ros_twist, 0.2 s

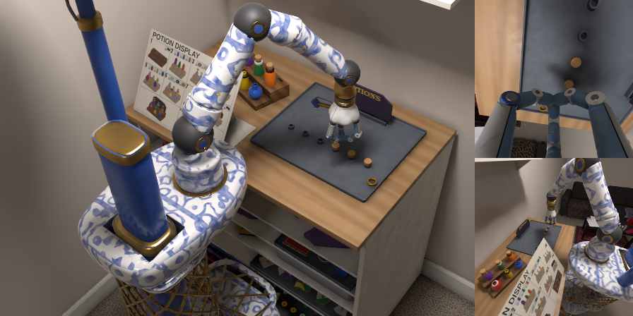R 447 -231 118, 1 0 -100, 95 -31 1, 0, tips 0 -8 133, 7 4 133, -6 3 134. Base. Camera -722 -920 1409, 50 49 -71, 64 -76 -7

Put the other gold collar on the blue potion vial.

twist: {linear: {x: -0.017, y: -0.234, z: -0.059}, angular: {x: 0.00, y: 0.00, z: 0.00}}
gripper: {position: 0.000}
thumb: {thumb_x: 0.000, thumb_y: 0.000, thumb_z: 0.000}
index: {index_x: 0.000, index_y: 0.000, index_z: 0.000}
middle: {middle_x: 0.000, middle_y: 0.000, middle_z: 0.000}
cmd_vel: {linear: {x: 0.000, y: 0.000}, angular: {z: 0.00}}
